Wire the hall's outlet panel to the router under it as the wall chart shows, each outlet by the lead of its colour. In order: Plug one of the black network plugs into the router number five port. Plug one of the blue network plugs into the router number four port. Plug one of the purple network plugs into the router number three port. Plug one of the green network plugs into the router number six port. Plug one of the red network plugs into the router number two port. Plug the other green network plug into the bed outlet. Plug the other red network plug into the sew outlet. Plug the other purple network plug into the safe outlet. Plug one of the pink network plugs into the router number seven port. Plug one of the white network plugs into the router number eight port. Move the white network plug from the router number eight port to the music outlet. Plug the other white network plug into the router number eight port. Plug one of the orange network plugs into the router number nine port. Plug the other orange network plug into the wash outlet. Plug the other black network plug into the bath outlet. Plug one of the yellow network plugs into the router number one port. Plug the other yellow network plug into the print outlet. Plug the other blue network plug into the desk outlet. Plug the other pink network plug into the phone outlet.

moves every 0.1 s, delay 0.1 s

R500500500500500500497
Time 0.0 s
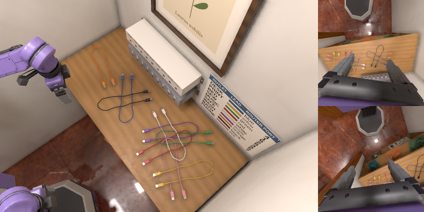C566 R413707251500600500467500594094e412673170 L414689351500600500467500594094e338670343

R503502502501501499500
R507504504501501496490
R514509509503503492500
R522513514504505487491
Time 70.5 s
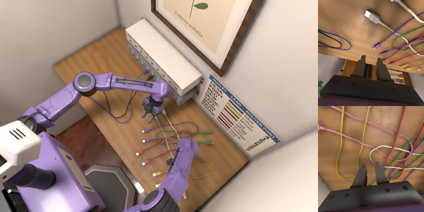C566 R534791311508599507433500574026e500682250 L484780354463586465569500427033e420722375

L505506489500523500500
L505506489500522500500
L505507489500522500500
L504512491500519500500
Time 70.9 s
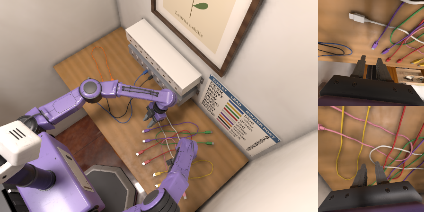C566 R534791311508599507433500574026e500682250 L486782351455586477546500411033e427724368

L503516493500515500500
L502518496500509499500
L501515499
L500510499
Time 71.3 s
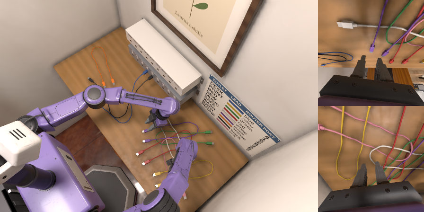C566 R534791311508599507432500574026e500682250 L487787348452586485530500405033e431727362

L500505500
hold
hold
hold
R500502500500499500500
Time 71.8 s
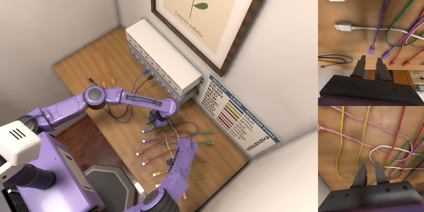C566 R534791311508599507432500574026e500682250 L487789348452587485530500405033e431729362

R499505500500497500500
R499509499500495500500
R498513498500493500500
R499516498500492500500
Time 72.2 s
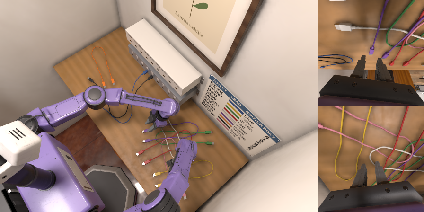C566 R534793311508599507430500571026e501682250 L487789348452587485530500405033e431729362

R499518499500493500500
R499519500
R500519500
R500515500
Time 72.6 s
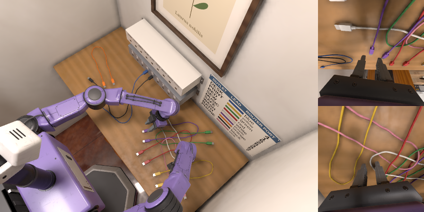C566 R533799310507599508425500566026e503686251 L487789348452587485530500405033e431729362

R500509500
R500504500
hold
hold
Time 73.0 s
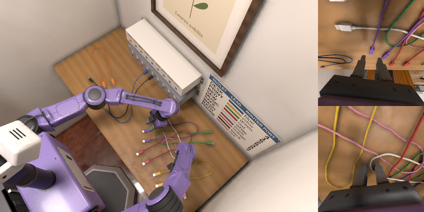C566 R533803310507599508425500566026e504688253 L487789348452587485530500405033e431729362

R499500500500500500474
hold
hold
hold
hold
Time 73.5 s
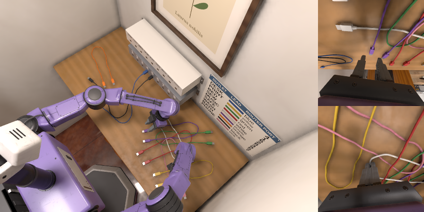C566 R533803310507599508425500566003e504688253 L487789348452587485530500405033e431729362

R500499500
R500498500
hold
R500498500
hold
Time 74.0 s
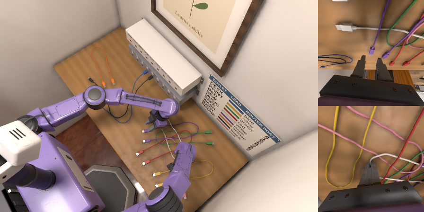C566 R533802310507599508425500566003e504688253 L487789348452587485530500405033e431729362

hold
hold
L498505499501501499500
L496510498501502498500
L494519498501503497500
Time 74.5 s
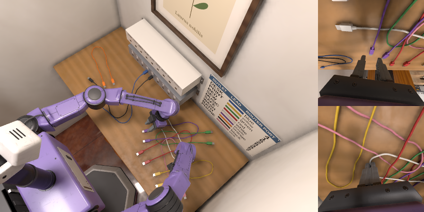C566 R533802310507599508425500566003e504688253 L487790348453587486529500404033e430729363

L494524498501503496500e492515510
L495525499501503497500e494517506
L497522498
L499515499
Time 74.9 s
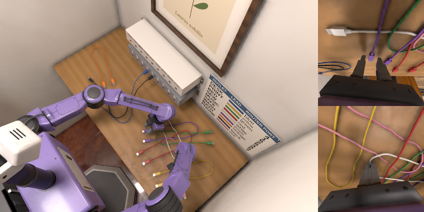C566 R533802310507599508425500566003e503688252 L485798348456589488526500403033e428733366

L499510499
L500504500
hold
L500501501500500500467
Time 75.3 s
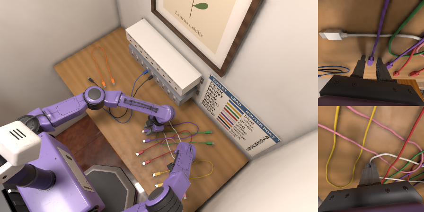C566 R533802310507599508425500566003e504688253 L485801347456589488526500403033e428736365

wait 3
R500500500
hold
hold
L500498501
L500494501
